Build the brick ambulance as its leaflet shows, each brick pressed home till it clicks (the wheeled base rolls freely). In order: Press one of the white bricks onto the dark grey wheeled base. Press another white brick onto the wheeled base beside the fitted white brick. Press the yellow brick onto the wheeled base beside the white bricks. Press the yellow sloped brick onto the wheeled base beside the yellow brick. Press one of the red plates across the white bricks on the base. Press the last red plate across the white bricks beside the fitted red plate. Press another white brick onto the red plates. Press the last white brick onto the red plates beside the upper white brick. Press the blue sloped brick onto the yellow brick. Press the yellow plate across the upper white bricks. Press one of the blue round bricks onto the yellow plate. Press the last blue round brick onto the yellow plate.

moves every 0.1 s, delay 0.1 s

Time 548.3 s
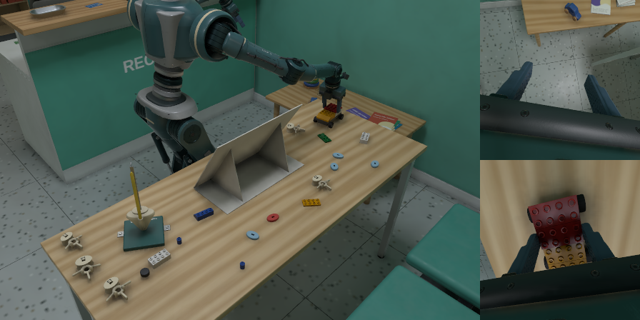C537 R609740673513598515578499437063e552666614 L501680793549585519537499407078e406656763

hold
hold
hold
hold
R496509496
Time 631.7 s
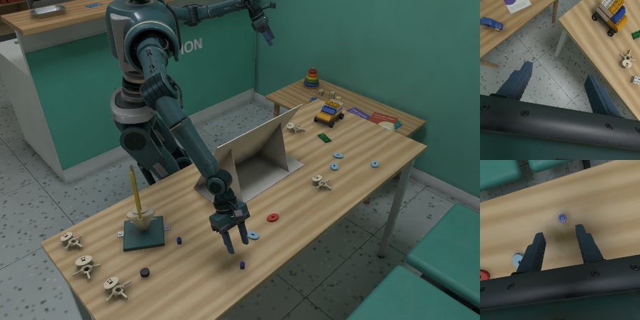C537 R502740456525593472424501435046e449635503 L540680729552585492485499401078e442656751

hold
hold
hold
hold
hold
R504511497500500501495
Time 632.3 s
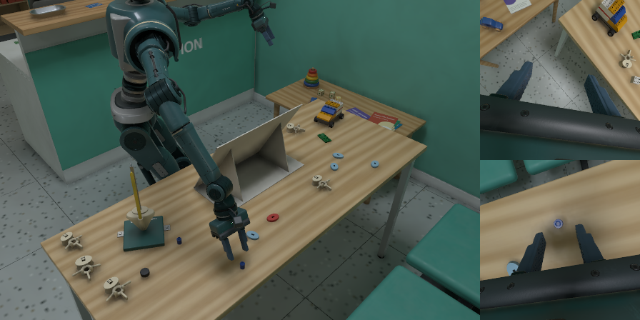C537 R502742454524593471423500436046e449636503 L540680729552585492485499401078e442656751

R507521494501501501500
R507522495
R504516495
R502508497
hold
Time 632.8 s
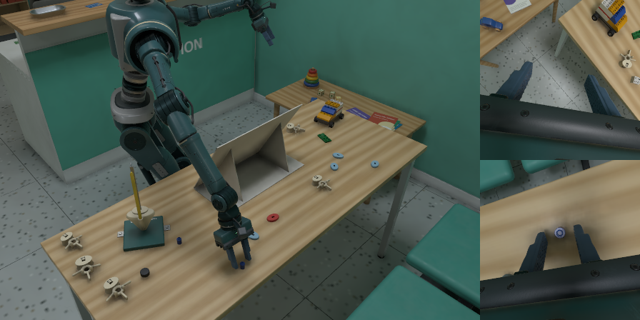C537 R505751452523593472423500436041e454647506 L540680729552585492485499401078e442656751

R500500500
hold
R500500500500500500460
hold
hold
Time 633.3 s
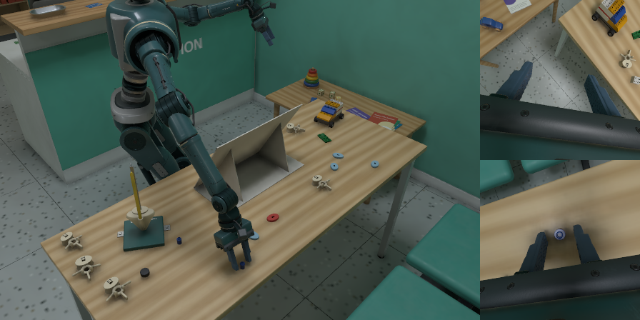C537 R505751452523593472423500436031e454647506 L540680729552585492485499401078e442656751

hold
hold
hold
hold
hold
R500488499
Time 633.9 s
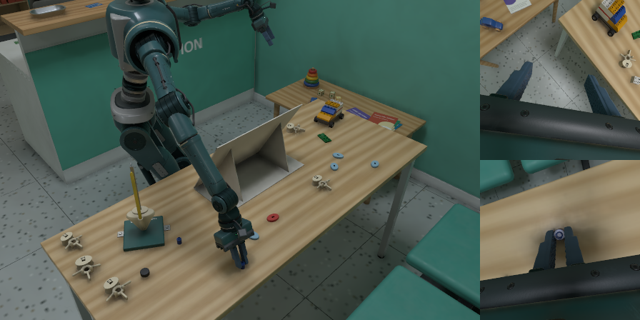C537 R505751452523593472423500436014e454647506 L540680729552585492485499401078e442656751

R500476499
R500468500
R500465501
R500466501
R501471501
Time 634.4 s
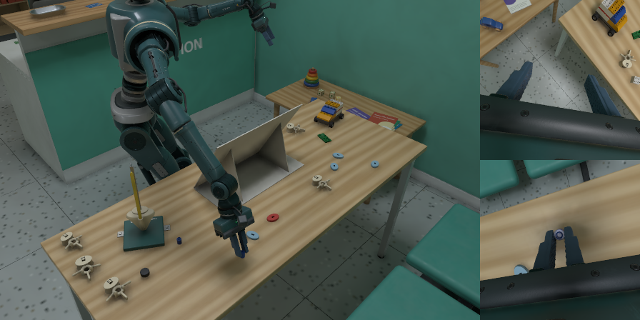C537 R505734452523593471423500436014e448633502 L540680729552585492485499401078e442656751

R500477500
R500481500
R500489500
R500497500
hold
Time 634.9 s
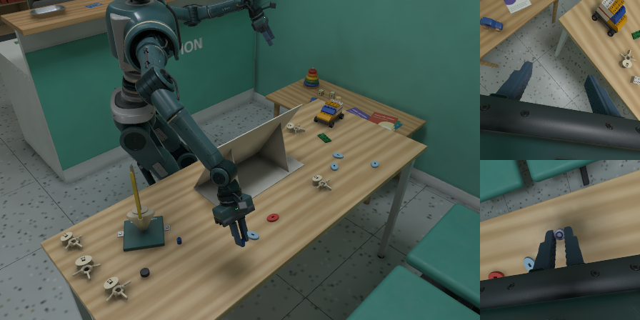C537 R505726452523593472423500436014e445627502 L540680729552585492485499401078e442656751

hold
B501501500
B506504500
B517509501
B529516501
B539522501
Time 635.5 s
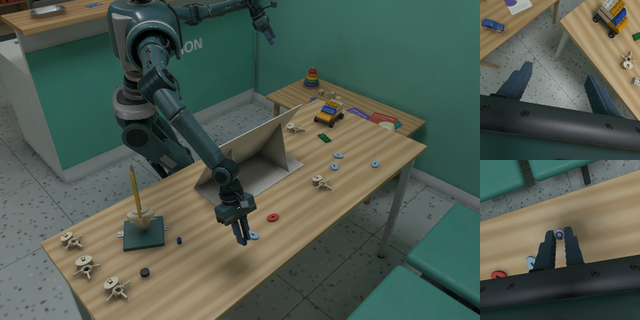C537 R509726456524593472423500436014e451627507 L543680732552585492485500401078e447656756

B546527501
B550529501
B552529500
B550528500
B546526501
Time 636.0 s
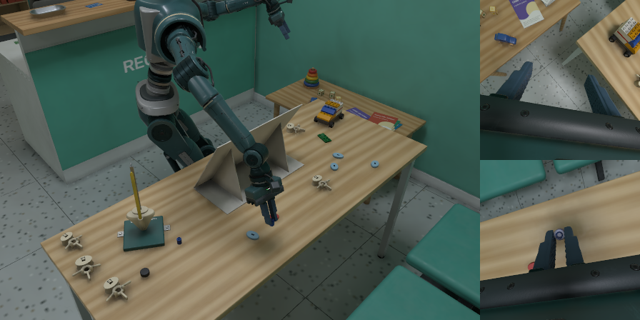C537 R532726477523593472423500436014e474627529 L566681754552585492486499401078e470656778

B538522501
B528516501
B517509500
hold
hold
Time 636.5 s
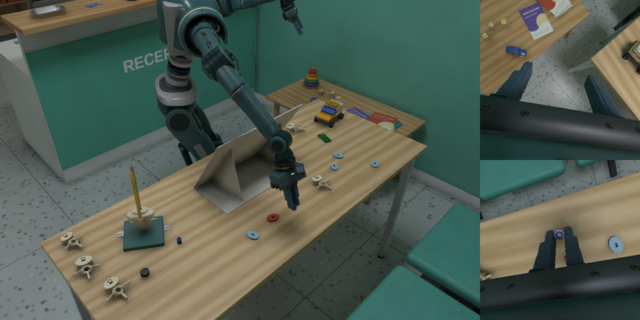C537 R546726491523593472423500436014e486627540 L580681768552585492486499401078e482656789

hold
hold
hold
hold
hold
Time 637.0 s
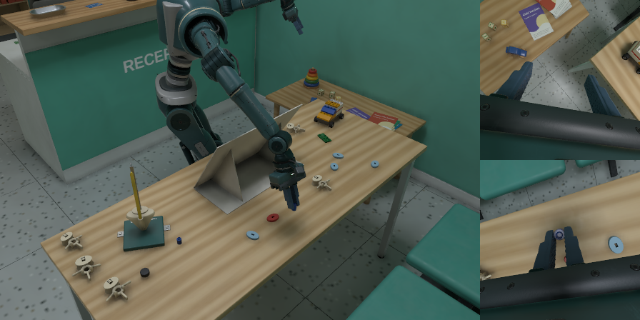C537 R546726490524593472423500436014e486627539 L579681767552585492486499401078e481656789

R511500512500498500500
R523499525500496500500
R531500533500494500500
R534499537500492500500
R536499539500490500500
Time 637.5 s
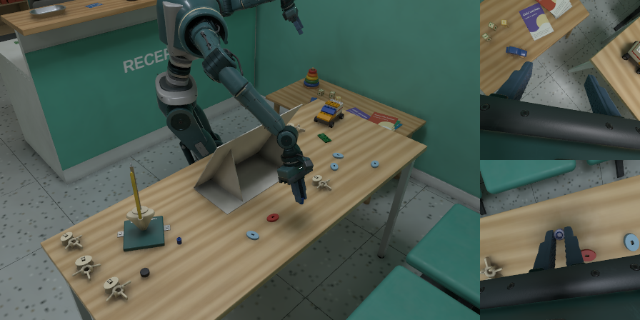C537 R556726502525593474428500430014e488630540 L579680767552585492486499401078e481656789

R536499540500490500500
R536500541501491500500
R537499540501491500500
R537499539500490500500
R536499539500490499500
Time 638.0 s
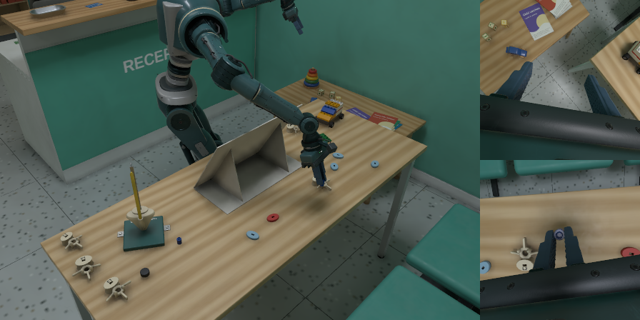C537 R577725524530593479443500418014e496639543 L579680767552585492486499401078e481656789

R536500540500490499500
R536500540500490500500
R536499540500490500500
R535499540500491500500e529515519
R533499541500491500500
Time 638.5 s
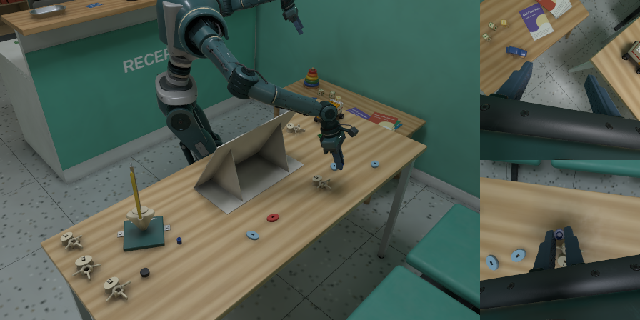C537 R597725547533593485460500409014e509649551 L579680767552585492486499401078e481656789

R530499544500490500500
R526500547500490500500
R522499548500491500500
R518499550500490500500
R514499552500490500500
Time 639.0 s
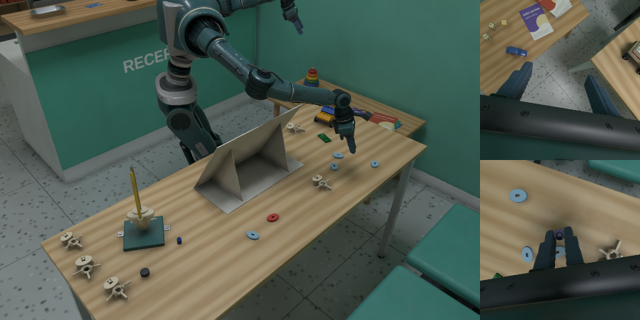C537 R611724573535593492477500403014e522655563 L579680767552585492486499401078e481656789

R509499552500491500500
R505499554500490500500
R501499554500490500500
R499499554500490500500
R499499554501490500500
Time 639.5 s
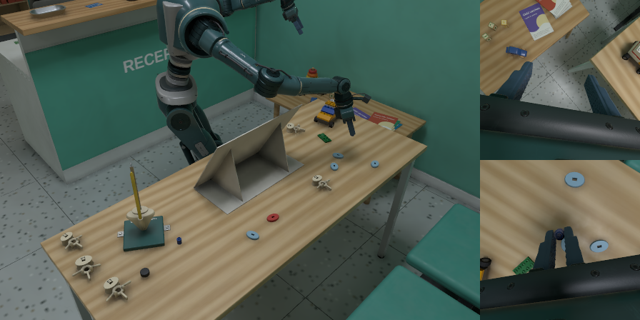C537 R614723602536593498496499400014e528658573 L579680767552585492486499401078e481656789

R499499554501491500500
R499499554500491500500
R499499554500490500500
R499499553500490500500
R499499554500490500500
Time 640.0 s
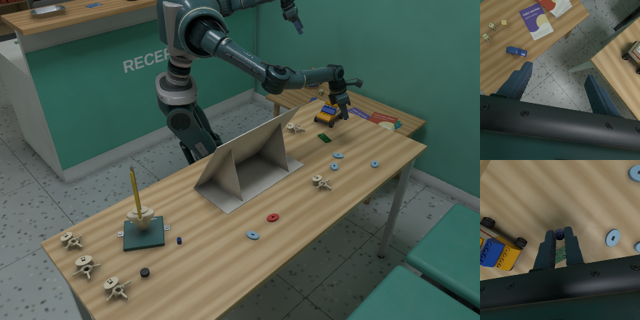C537 R614723632536593505515500401014e535660586 L579680767552585492486499401078e481656789

R499500554500490500500
R499500552500491500500
R499500548500492500500
R499502542500492500500
R499506531501494499500
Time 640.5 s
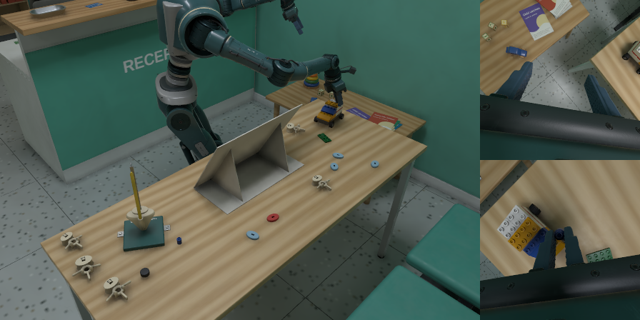C537 R613723661534593511532500405014e540661605 L579680767552585492486499401078e481656789

R499509521501497499500
R500507510500499500500
R500502504
hold
hold
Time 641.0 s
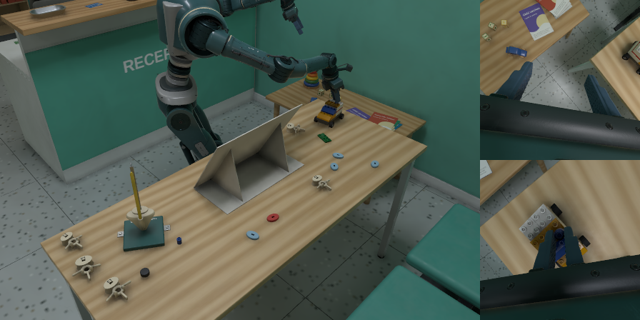C537 R613725669534593513536500407014e540662610 L579680767552585492486499401078e481656789

hold
hold
R500500499
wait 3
R501504500500499500500
R501507499
R500508500
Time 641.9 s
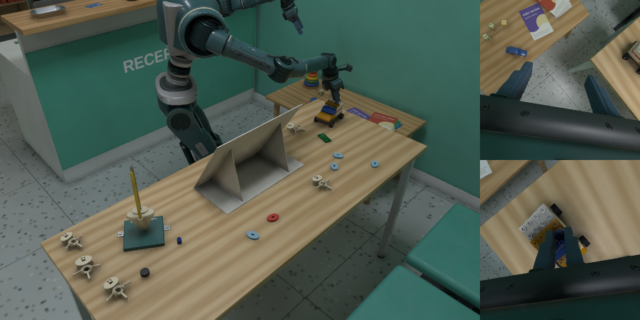C537 R613727668534593513537500407014e540663610 L579680767552585492486499401078e481656789

R500507500
R500505500
hold
hold
hold
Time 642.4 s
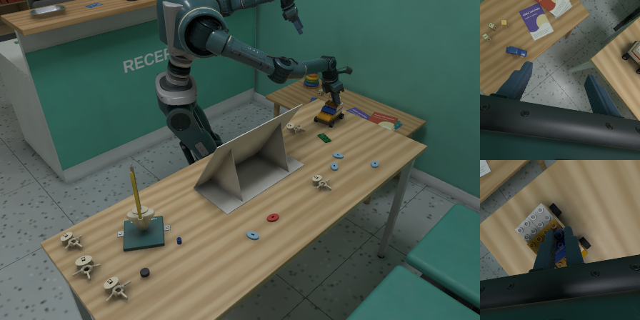C537 R613729668534593513537500407014e540663611 L579680767552585492486499401078e481656789

R500504500500500501500
R500507500
R500510500499500501500
R499511499499500502500
hold
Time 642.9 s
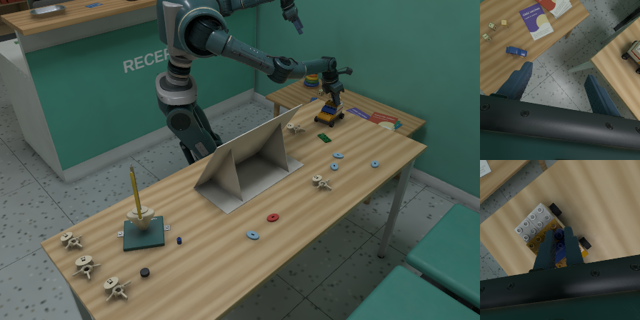C537 R614729669534593514537500407014e540664613 L579680767552585492486499401078e481656789

hold
R498513498
R498515498
hold
hold
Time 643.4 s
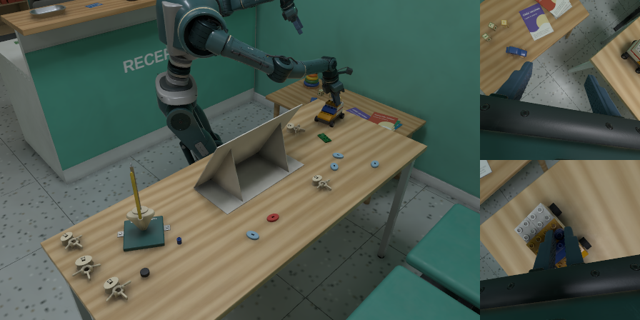C537 R614729669534593514537500407014e540664613 L579680767552585492486499401078e481656789

hold
R497508496
R497502496499500502500
R498501498
hold
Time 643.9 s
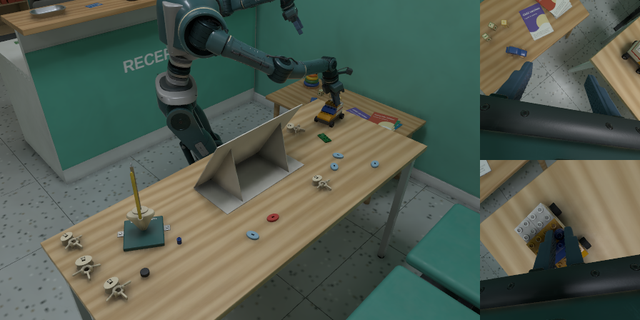C537 R613729668533593514537500407014e540664612 L579681767552585492486499401078e481656789

hold
R500501500500500500500
hold
hold
R499501500500500500514
